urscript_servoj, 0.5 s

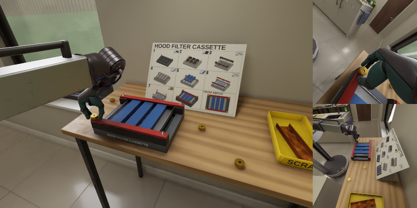R joints 27 86 209 35 -96 -107, 669 -202 83, 1 -2 -100, 17 99 -1, 32, tips 15 24 122, 24 70 123, 6 71 123, -9 31 78, -18 32 70. Torso joints 710. Base. Camera 173 -515 425, 85 13 -50, 12 -99 -6
servoj([0.4696, 1.5057, 0.209, 0.6073, -1.6825, -1.8630])
rq_move(168)
set_thumb([0.015, 0.024, 0.122])
set_index([0.024, 0.070, 0.123])
set_middle([0.006, 0.071, 0.123])
set_ring([-0.009, 0.031, 0.078])
set_little([-0.018, 0.032, 0.070])
set_torso([0.710])
set_base([0.000, 0.000, 0.0000])

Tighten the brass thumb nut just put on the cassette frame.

servoj([0.4272, 1.5090, 0.252, 0.5018, -1.9178, -2.2131])
rq_move(236)
set_thumb([0.015, 0.030, 0.122])
set_index([0.023, 0.063, 0.123])
set_middle([0.007, 0.062, 0.123])
set_little([-0.017, 0.032, 0.070])
